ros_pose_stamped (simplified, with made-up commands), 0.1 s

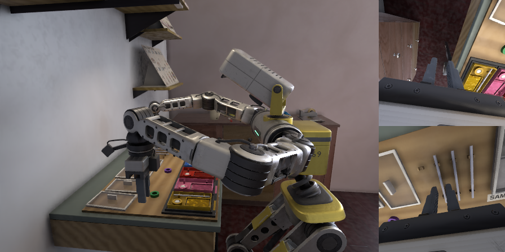R 574 -330 66, 0 0 -100, -7 -100 0, 18. L 469 323 142, 0 0 -100, -7 -100 0, 22. Base. Camera 296 911 479, 8 -97 -24, -100 -8 -2
right_pose: {position: {x: 0.5736, y: -0.3304, z: 0.0658}, orientation: {x: -0.999, y: 0.036, z: 0.001, w: 0.001}}
right_gripper: {position: 0.0175}
left_pose: {position: {x: 0.4693, y: 0.3232, z: 0.1418}, orientation: {x: 0.999, y: -0.036, z: 0.001, w: 0.001}}
left_gripper: {position: 0.0219}
base: {forward: 0.0000, left: 0.0000, turn_left: 0.000}

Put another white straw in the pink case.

right_pose: {position: {x: 0.5750, y: -0.3301, z: 0.0624}, orientation: {x: -0.999, y: 0.036, z: -0.001, w: -0.001}}
base: {forward: 0.0000, left: -0.0001, turn_left: 0.000}
